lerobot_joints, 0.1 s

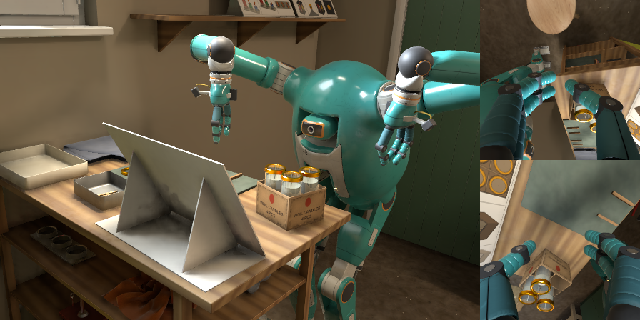R joints 126 50 -80 90 -71 93 28, 503 -61 203, -1 0 -100, -77 -64 1, 67, tips 0 -43 146, 12 42 147, -12 42 147. L joints 97 120 -59 123 -54 93 27, 320 370 216, -7 -16 -98, 99 -9 -6, 12, tips 0 16 146, 12 -14 146, -12 -14 146. Torso joints 416. Base. Camera 1279 912 546, -63 -71 -32, -76 65 4
{"right_j1.pos": 125.5, "right_j2.pos": 49.6, "right_j3.pos": -79.8, "right_j4.pos": 89.7, "right_j5.pos": -70.9, "right_j6.pos": 93.3, "right_j7.pos": 28.3, "right_grip.pos": 54, "right_thumb_x.pos": 0.0, "right_thumb_y.pos": -42.9, "right_thumb_z.pos": 145.5, "right_index_x.pos": 11.5, "right_index_y.pos": 41.6, "right_index_z.pos": 146.7, "right_middle_x.pos": -11.5, "right_middle_y.pos": 41.8, "right_middle_z.pos": 146.7, "left_j1.pos": 96.8, "left_j2.pos": 119.8, "left_j3.pos": -59.2, "left_j4.pos": 123.3, "left_j5.pos": -53.8, "left_j6.pos": 92.6, "left_j7.pos": 26.7, "left_grip.pos": 10, "left_thumb_x.pos": 0.0, "left_thumb_y.pos": 15.6, "left_thumb_z.pos": 145.8, "left_index_x.pos": 11.5, "left_index_y.pos": -13.7, "left_index_z.pos": 146.5, "left_middle_x.pos": -11.5, "left_middle_y.pos": -13.8, "left_middle_z.pos": 146.5, "t1.pos": 416.5, "forward.pos": 0.0, "left.pos": 0.0, "turn_left.pos": 0.0}

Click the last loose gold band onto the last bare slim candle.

{"right_j1.pos": 124.2, "right_j2.pos": 56.4, "right_j3.pos": -80.7, "right_j4.pos": 88.9, "right_j5.pos": -71.4, "right_j6.pos": 94.5, "right_j7.pos": 20.8, "right_grip.pos": 54, "right_thumb_x.pos": 0.0, "right_thumb_y.pos": -43.1, "right_thumb_z.pos": 145.5, "right_index_x.pos": 11.5, "right_index_y.pos": 42.0, "right_index_z.pos": 146.8, "right_middle_x.pos": -11.5, "right_middle_y.pos": 42.2, "right_middle_z.pos": 146.8, "left_j1.pos": 96.6, "left_j2.pos": 119.7, "left_j3.pos": -59.4, "left_j4.pos": 123.3, "left_j5.pos": -54.0, "left_j6.pos": 92.5, "left_j7.pos": 26.7, "left_grip.pos": 10, "left_thumb_x.pos": 0.0, "left_thumb_y.pos": 15.6, "left_thumb_z.pos": 145.8, "left_index_x.pos": 11.5, "left_index_y.pos": -13.2, "left_index_z.pos": 146.3, "left_middle_x.pos": -11.5, "left_middle_y.pos": -13.3, "left_middle_z.pos": 146.3, "t1.pos": 417.6, "forward.pos": 0.0, "left.pos": -0.2, "turn_left.pos": 0.0}
